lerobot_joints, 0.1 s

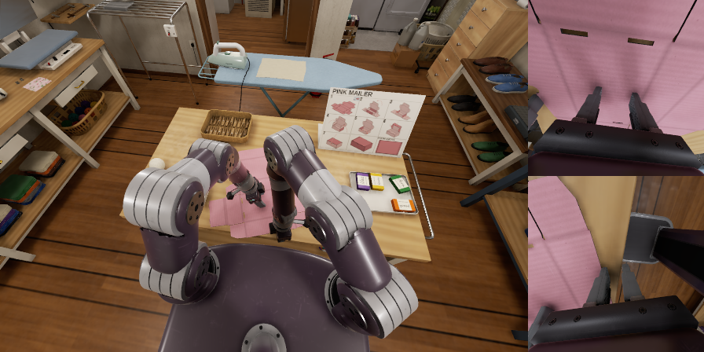R joints -38 60 10 122 -6 -10 -64, 265 -23 13, -5 -2 -100, -95 -30 5, 24. L joints -7 28 79 54 60 22 -125, 414 76 19, 9 -33 -94, 97 25 0, 50. Torso joints 827. Base. Camera 7 10 849, 54 7 -84, 13 -99 0
{"right_j1.pos": -37.9, "right_j2.pos": 60.4, "right_j3.pos": 10.4, "right_j4.pos": 121.7, "right_j5.pos": -6.1, "right_j6.pos": -9.9, "right_j7.pos": -63.6, "right_grip.pos": 26, "left_j1.pos": -6.6, "left_j2.pos": 27.5, "left_j3.pos": 79.0, "left_j4.pos": 54.4, "left_j5.pos": 59.9, "left_j6.pos": 21.8, "left_j7.pos": -125.4, "left_grip.pos": 53, "t1.pos": 826.7, "forward.pos": 0.0, "left.pos": 0.0, "turn_left.pos": 0.0}

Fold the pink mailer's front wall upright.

{"right_j1.pos": -37.7, "right_j2.pos": 60.2, "right_j3.pos": 10.1, "right_j4.pos": 121.3, "right_j5.pos": -5.4, "right_j6.pos": -9.7, "right_j7.pos": -64.3, "right_grip.pos": 27, "left_j1.pos": -6.8, "left_j2.pos": 28.7, "left_j3.pos": 79.7, "left_j4.pos": 52.8, "left_j5.pos": 60.8, "left_j6.pos": 21.8, "left_j7.pos": -126.4, "left_grip.pos": 53, "t1.pos": 825.9, "forward.pos": -0.1, "left.pos": 0.1, "turn_left.pos": 0.0}
